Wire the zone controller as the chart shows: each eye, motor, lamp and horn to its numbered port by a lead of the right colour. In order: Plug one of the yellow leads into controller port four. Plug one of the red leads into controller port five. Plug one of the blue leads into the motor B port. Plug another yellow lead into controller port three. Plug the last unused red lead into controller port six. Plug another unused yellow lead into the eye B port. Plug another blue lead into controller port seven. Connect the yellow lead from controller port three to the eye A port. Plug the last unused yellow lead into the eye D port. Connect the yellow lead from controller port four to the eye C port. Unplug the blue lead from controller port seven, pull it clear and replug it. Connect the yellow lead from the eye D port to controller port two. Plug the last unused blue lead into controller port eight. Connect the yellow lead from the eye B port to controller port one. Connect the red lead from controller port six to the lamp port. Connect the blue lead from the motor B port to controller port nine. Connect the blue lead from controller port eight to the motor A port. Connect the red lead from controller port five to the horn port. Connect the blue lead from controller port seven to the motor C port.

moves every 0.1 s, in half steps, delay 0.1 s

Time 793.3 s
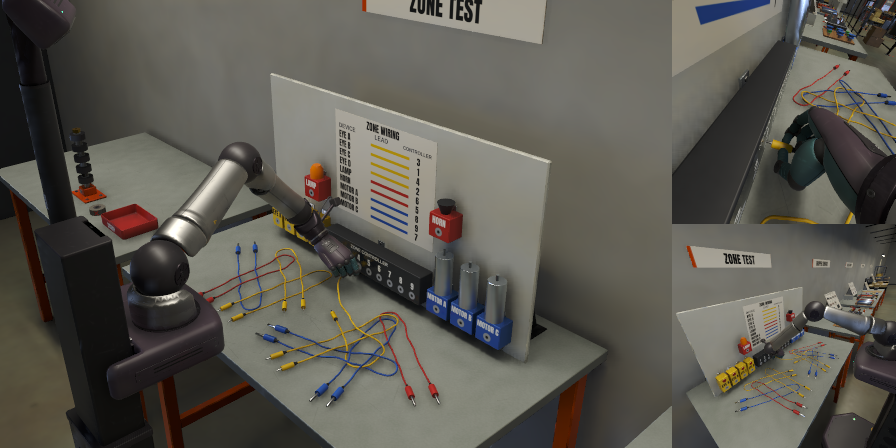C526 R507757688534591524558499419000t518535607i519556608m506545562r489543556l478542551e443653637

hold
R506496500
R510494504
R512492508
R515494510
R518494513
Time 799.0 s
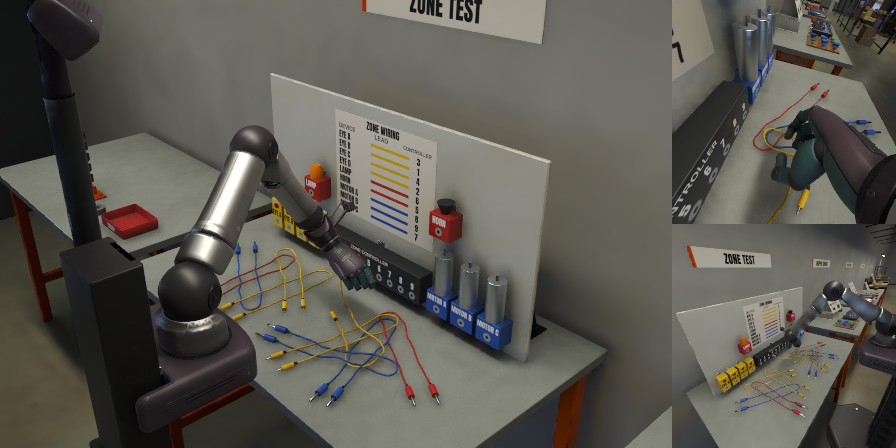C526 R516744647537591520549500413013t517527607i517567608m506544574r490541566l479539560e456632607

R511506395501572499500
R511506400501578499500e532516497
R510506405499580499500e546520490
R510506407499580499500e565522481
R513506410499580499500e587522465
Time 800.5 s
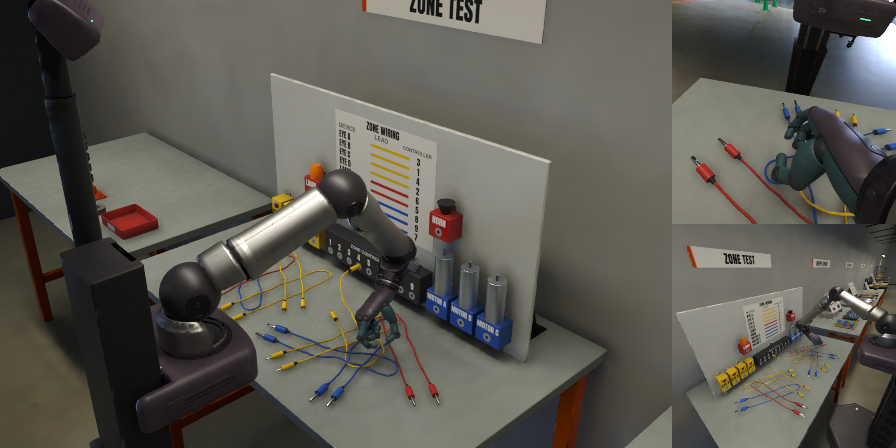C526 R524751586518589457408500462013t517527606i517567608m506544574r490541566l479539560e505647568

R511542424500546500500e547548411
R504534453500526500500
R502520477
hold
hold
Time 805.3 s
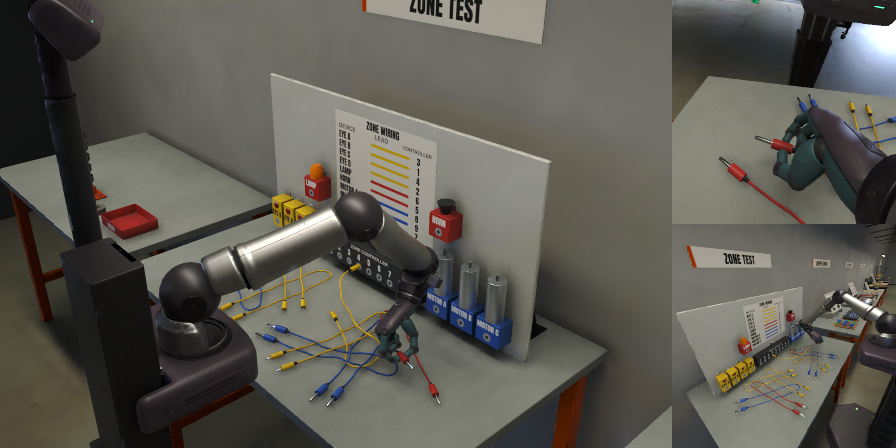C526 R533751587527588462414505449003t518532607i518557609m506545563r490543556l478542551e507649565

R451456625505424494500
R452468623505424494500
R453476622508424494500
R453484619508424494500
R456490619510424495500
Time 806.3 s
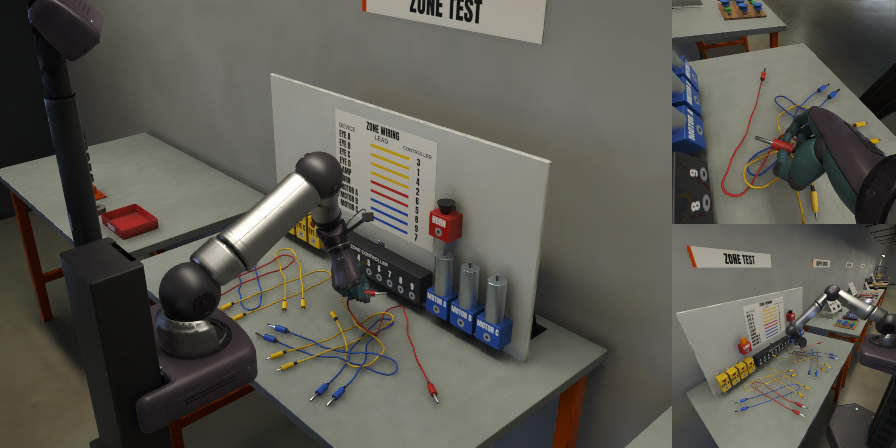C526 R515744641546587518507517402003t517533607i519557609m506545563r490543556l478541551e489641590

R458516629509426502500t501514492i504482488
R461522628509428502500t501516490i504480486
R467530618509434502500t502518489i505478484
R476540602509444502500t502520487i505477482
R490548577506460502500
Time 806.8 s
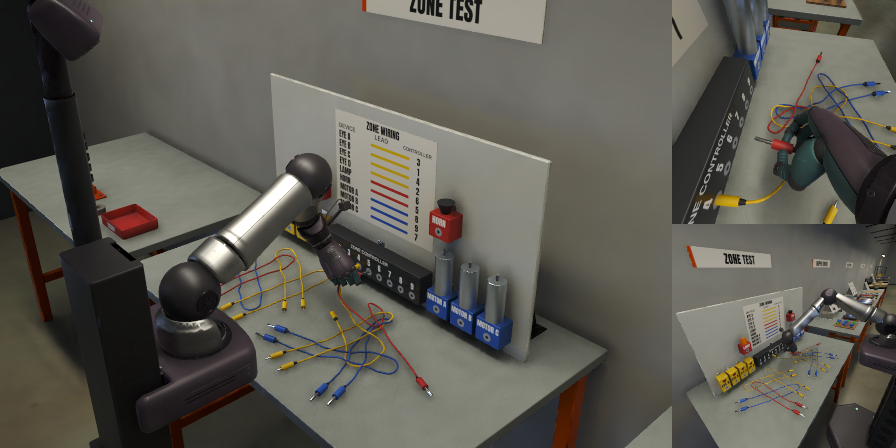C526 R507750668529586542552523418003t517533606i519557609m506545563r490543556l478541551e484647598

R502552552504476501500
R506540527i505477483
hold
Rt502518489i505478485m500501500
Rt501513492i504482488m500501499r499501499l500501499
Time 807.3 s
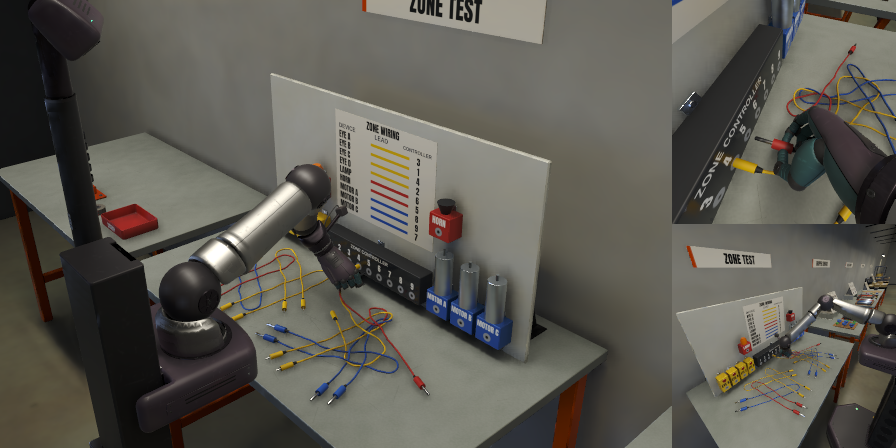C526 R507757675524586546560524424002t517533607i518557609m506545563r490543556l478541551e484653602

Rt501509494i503486491m500501498
Rt501507496i503486492m500500499
Rl501500500
Rt500507495m500500501
hold
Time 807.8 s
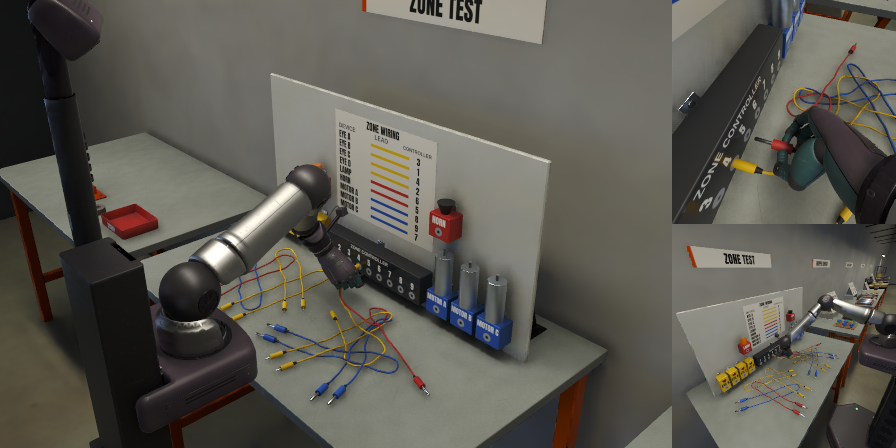C526 R507757675524586546560524424004t517533607i518557609m506545562r489543555l478542550e484654602

R503498500
R509498502
R510498504
R512498505
R512498505
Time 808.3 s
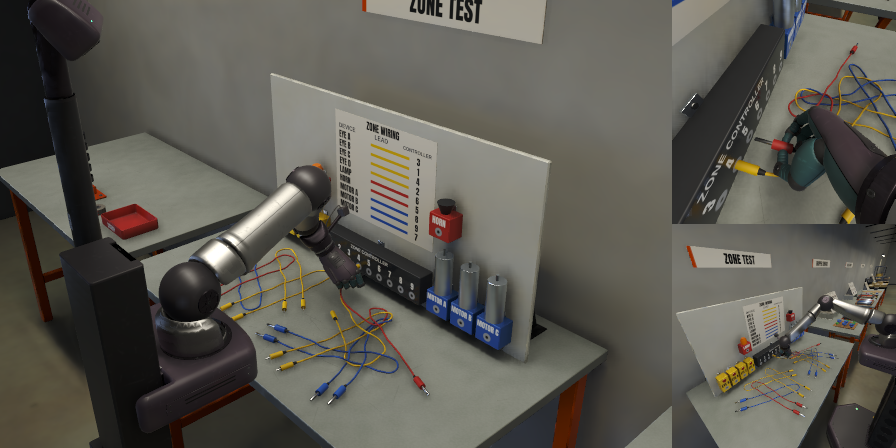C526 R509757676524586546560524424004t517533607i518557609m506546562r489543555l478542550e484654602

R509498505500498500500
R509498505
R509498505
R509498505
R507498504
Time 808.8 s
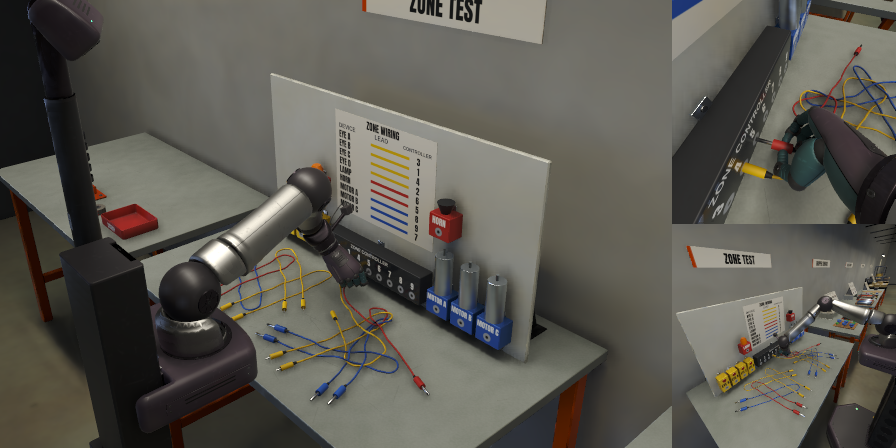C526 R511757677523586546561524424004t517533607i518557609m506546562r489543555l478542550e484656602

R504498504
hold
hold
hold
hold
hold
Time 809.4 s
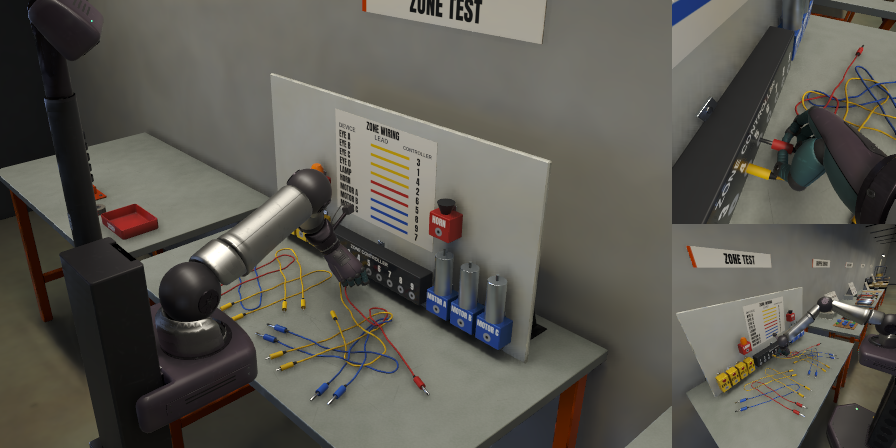C526 R511757678523586546561524424004t517533607i518557609m506546562r489543555l478542550e484656602

R501498499
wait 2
R501498499
R504496501t500507496i503486491r500500501l500499501
R506496505
R509496508
R510498509t501510495i503484490
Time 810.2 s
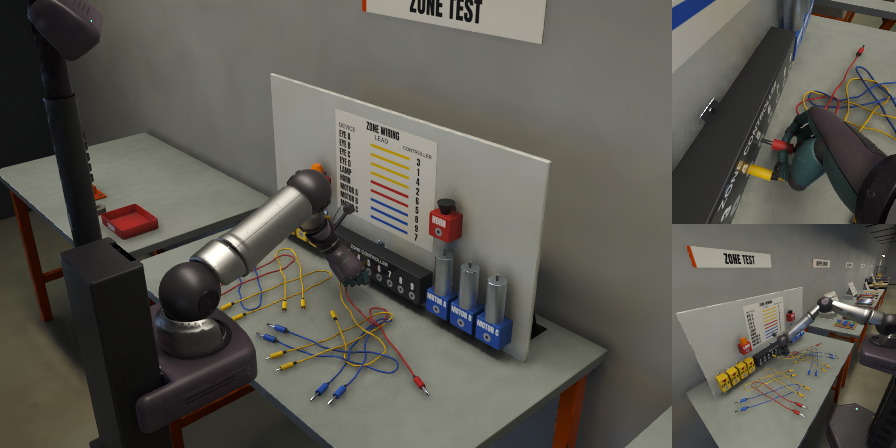C526 R512757679523586546561524424004t517533606i518557609m506546562r490543556l478541551e484657603

R513496512t502512493i504482488
R513498512t502514491i504480486
R512496513t502516490i505479484
R515496513t502518489i505477483
R516496515t503519489i506476483
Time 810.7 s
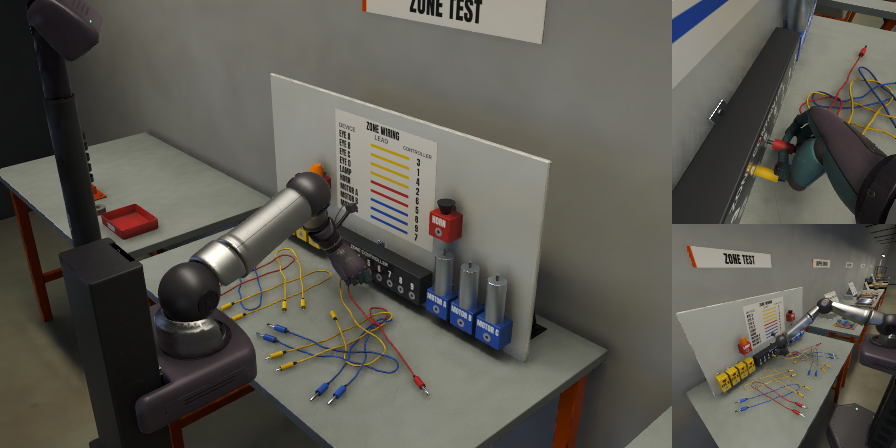C526 R514757681523586546561524424003t516533606i518557608m506546562r490543556l478541551e484659603

R519496517i505477483
R518496516
R516496515
hold
R512496511t504520488i505477484
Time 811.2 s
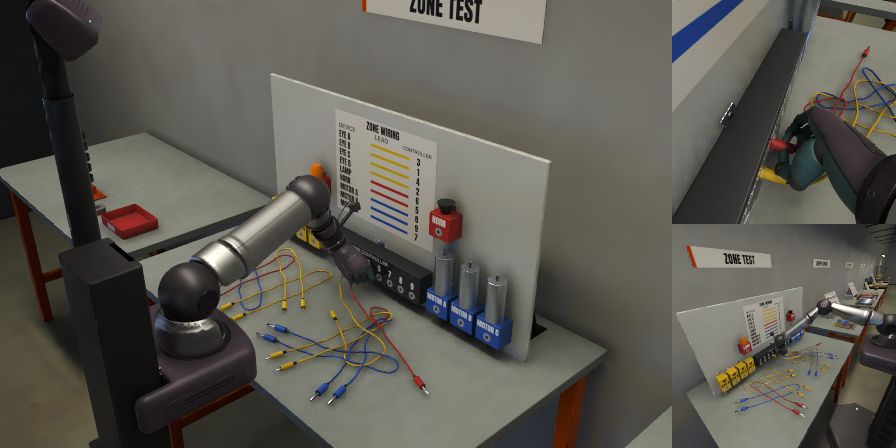C526 R516757682523586546560524424003t516534606i518557608m506546562r490543556l478541551e483661604

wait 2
R503496503
R497496497t504515492i504482489
R496496496t501505497i501493497
Rt499499500i500501500
Rt499497500i500502500
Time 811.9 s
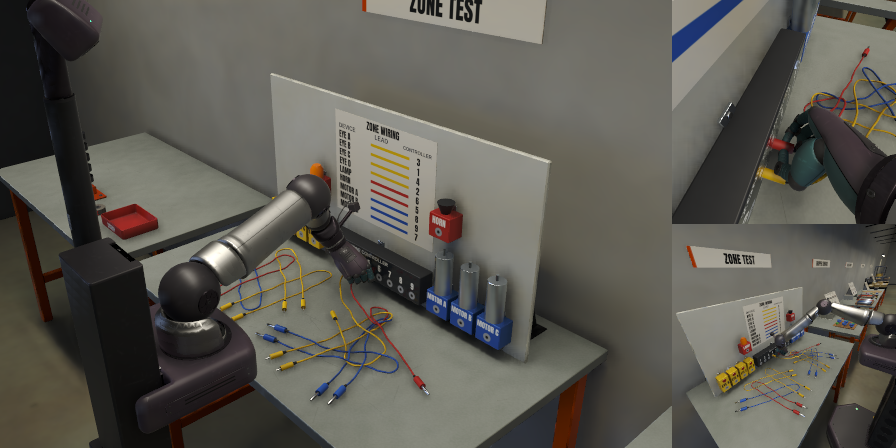C526 R515757682523586546561524424004t516533606i518559609m506546562r490543556l478541551e484660604

Rt499495501i500503499
hold
Rt500497500
Rt500498499
hold
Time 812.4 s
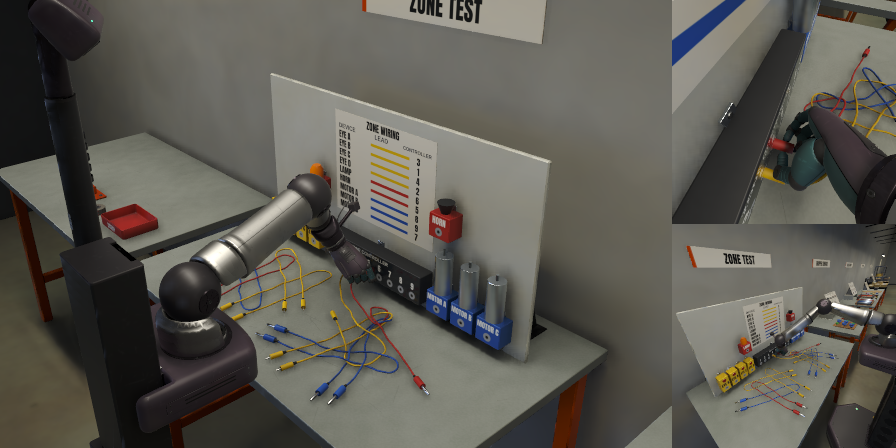C526 R515757682523586546561524424010t516529606i518562608m506546562r490543556l478541551e484660604

Rt499499499
hold
R498496496
R495494493t499495500i499505500m500499503r500499502l500500501
R489476477500490500500t500494501m500498507r500498505l501497503
R482460457499478499500t501495501m500498507r500499504l501499504
R482454436498458496500t502502501m500499507r501497504l501499503
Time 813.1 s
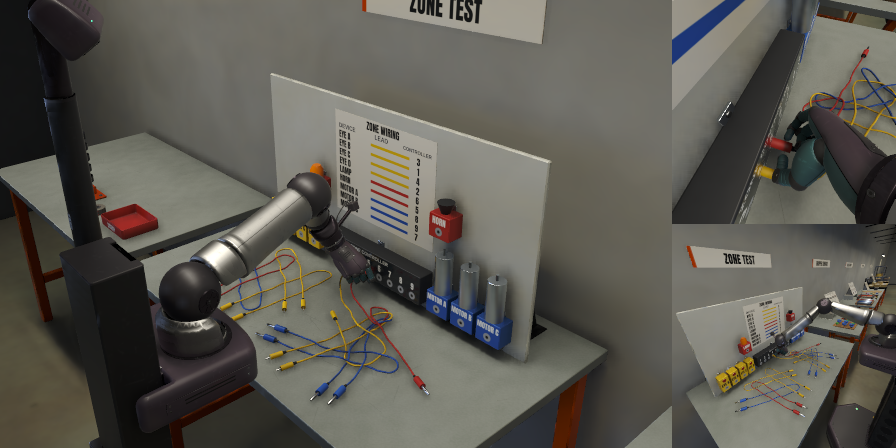C526 R514755681522586547563524426017t515524606i517567608m506544567r490542559l478540553e485655601

R487460421498442496500t501496501i499508500m500500505r501498504l501500505
R492470415497430497500t499488507i498518510
R495478415497426497500t499484514i498521517m500500502r500500502l500500503
R495484418497424495500t500485516m500500501r500500502l500500502
R495488418497424495500
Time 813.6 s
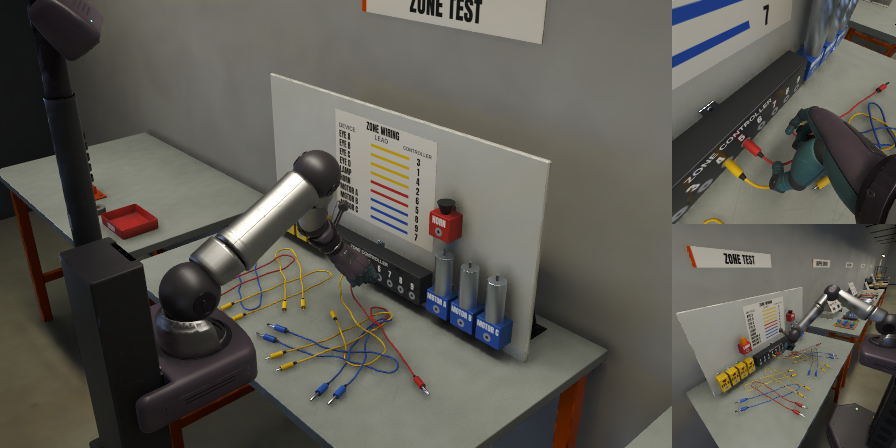C526 R511748666503586551589521460041t516510618i515589623m506543574r491539564l479539559e491636584

R495490421498424496500t501497504r499501501
R497490425498424496500t500499501
R497492425500422494500t500499500
R497494428501422496500t498499500
R496496429501424496500
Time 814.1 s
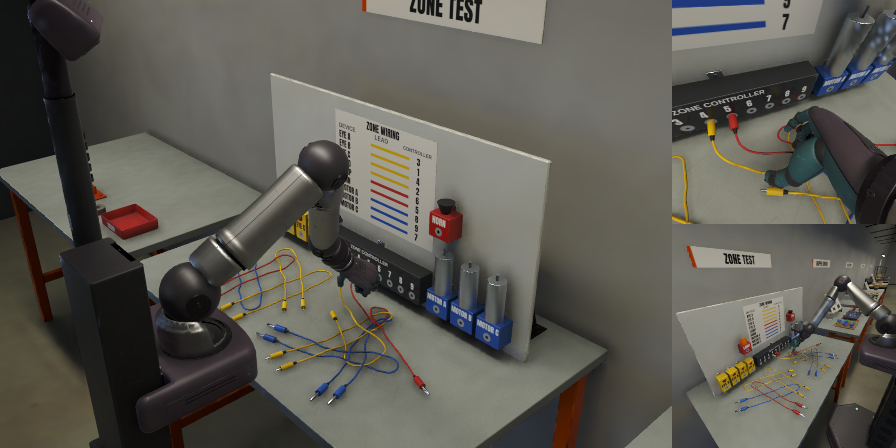C526 R510746650480587544598516513048t516504625i515590625m506543574r490540566l479539560e495628565

R497496431503424497500
R497496431504424496500
R496496432504424496500
R498496434504424496500
R498496436504424496500
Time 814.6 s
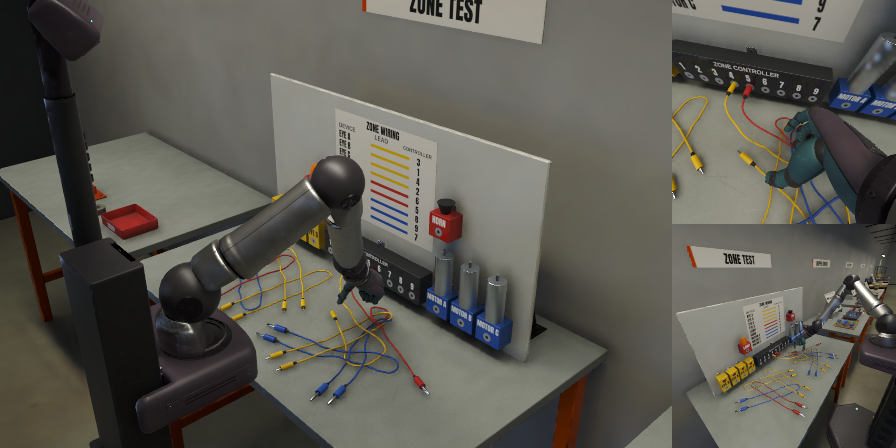C526 R509746636461588529577513562048t515503625i515590625m506543574r490540566l478539560e502630544

R498500436505424497500
R498500436505424497500e519532442
R496502435506424500500
R495500437506422500500
R493502435506422500500
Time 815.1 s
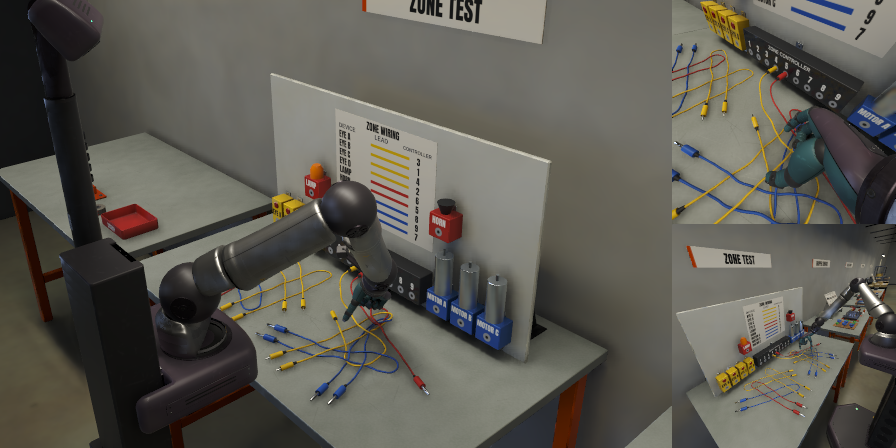C526 R508746622453588508533509594048t515503625i515590625m506543574r490540566l478539560e506636532

R495504434506424500500
R493506432506424500500
R493508432504424501500
R490510433504424501500
R492512431503424503500
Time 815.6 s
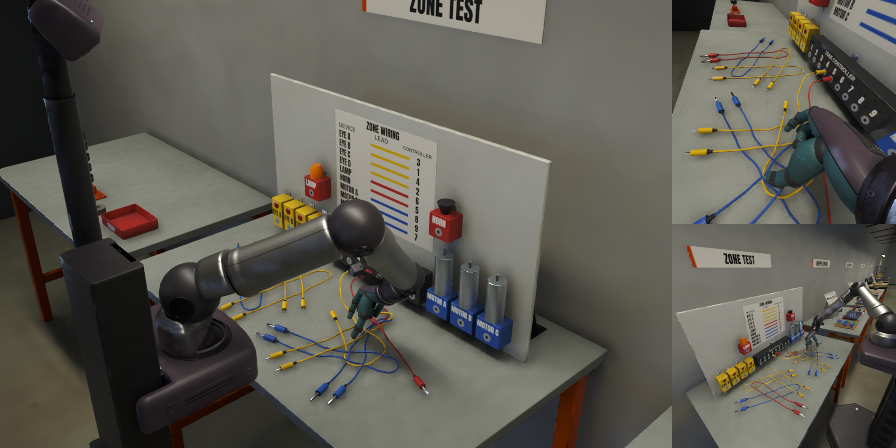C526 R507747607456589486478505598048t515503625i515590625m506543574r490540566l478539560e509643530

R489514428503424503500
R490516427503424503500
R487520424504422504500
R489526426502426504500
R489538431502438504500
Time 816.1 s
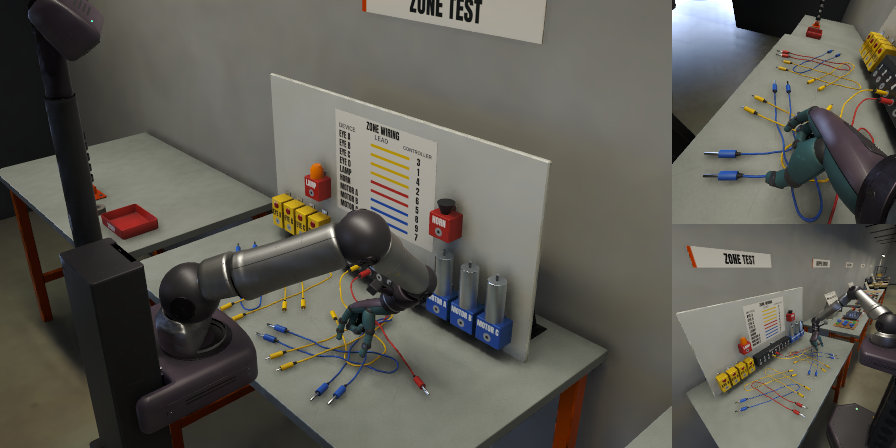C526 R505751591468589467430501572048t515503625i515590625m506543574r490540566l478539560e512649533

R491544444500452503500
R494536462
R496520480500486500500
hold
hold
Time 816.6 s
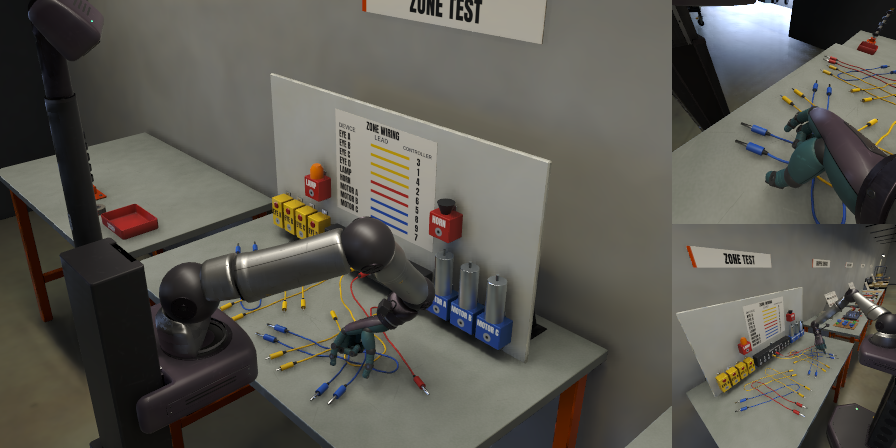C526 R505758582476588460414500551048t515503625i515590625m506543574r490540566l478539560e513653535

hold
hold
hold
R496500502
hold
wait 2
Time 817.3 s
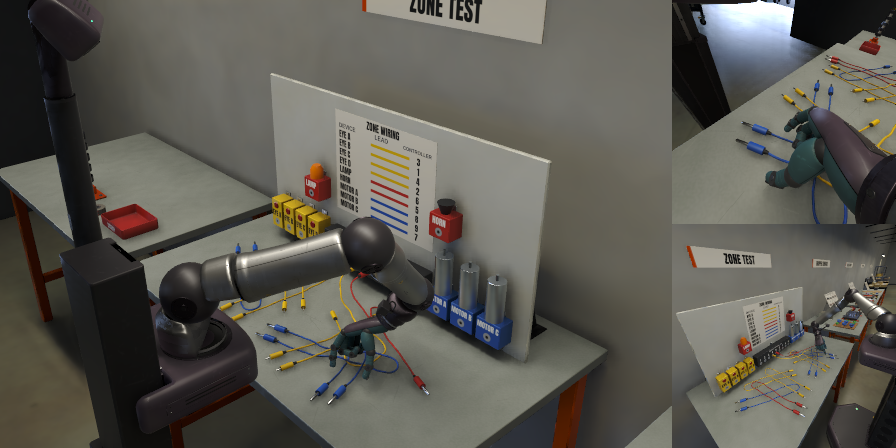C526 R505758582476589460414500551048t515503625i515590625m506543574r490540566l478539560e513653535

hold
Rt501504496i500492490
Rt502510488i501488482
Rt501511483i501490485
Rt500509486i501491492
Rt500510493i501490499
